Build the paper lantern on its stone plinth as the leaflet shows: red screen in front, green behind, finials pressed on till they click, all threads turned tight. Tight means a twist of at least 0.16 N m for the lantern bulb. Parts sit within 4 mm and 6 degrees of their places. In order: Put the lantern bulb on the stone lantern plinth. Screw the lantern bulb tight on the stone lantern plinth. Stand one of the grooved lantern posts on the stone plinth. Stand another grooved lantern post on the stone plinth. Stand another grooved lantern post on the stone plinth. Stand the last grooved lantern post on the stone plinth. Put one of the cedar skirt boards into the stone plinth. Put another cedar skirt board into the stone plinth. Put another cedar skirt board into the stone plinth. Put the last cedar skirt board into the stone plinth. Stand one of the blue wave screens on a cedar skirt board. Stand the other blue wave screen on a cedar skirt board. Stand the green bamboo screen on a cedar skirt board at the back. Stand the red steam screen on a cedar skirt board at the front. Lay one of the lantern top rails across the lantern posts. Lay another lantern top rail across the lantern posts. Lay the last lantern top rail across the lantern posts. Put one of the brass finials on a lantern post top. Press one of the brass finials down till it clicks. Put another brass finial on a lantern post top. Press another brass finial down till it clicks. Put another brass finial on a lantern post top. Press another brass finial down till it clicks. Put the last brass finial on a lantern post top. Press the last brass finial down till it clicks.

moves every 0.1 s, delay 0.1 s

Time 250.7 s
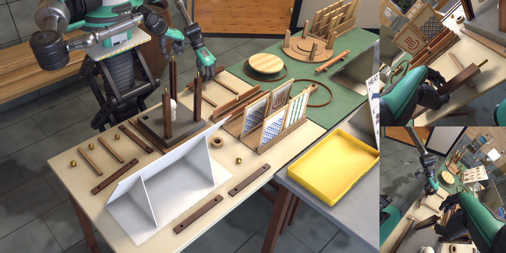C543 R482674543500600502577499564037t516522624i523574625m505575625r490540566l479539559e396633477 L517732589500600498435501576016t516467624i523435625m504436624r490460566l478461559e475664687

R513482503500527501500t500499500e513478503 L513478487486496511500e510494501
R519485508499530500500 L515475482481495514500e504501498
R523489511499532500500 L514473479478494516500e498509495
R527491514499532500500 L510473477477494518500e499510495
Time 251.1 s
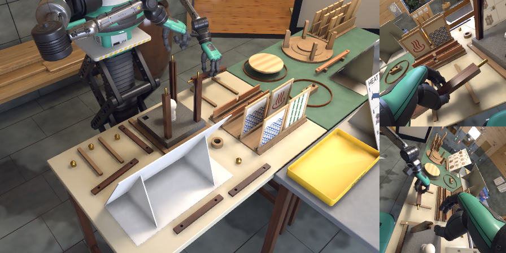C543 R487667544499600502595500533038t515521624i523573625m506573626r490540566l479539559e401625479 L521722583485597479430505571016t516467624i523435625m504436624r490460566l478461559e478661687

R529492515500531500500 L505475477476494518500e503506496
R532490515499529500500 L501477477476493518500
R534488513499528500500 L497479478476493519500
R534483511499524500500 L494480479475493519500
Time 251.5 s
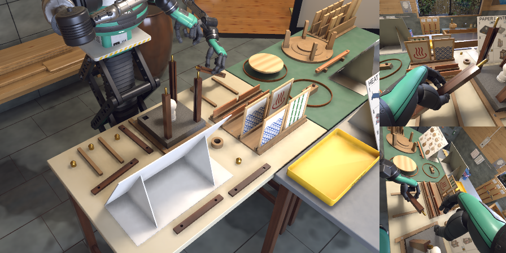C543 R499663550499600501599501488038t515521624i523573625m506573626r490540566l479539559e419617487 L523711572466577447422509563016t516467624i523435625m504436624r490460566l478461559e478665685

R532480508500520499500 L492482480475493519500
R525481505500513499500 L490484480475493520500
R517485502500507500500 L489485481475493520500
R509491500 L490485483476493519500
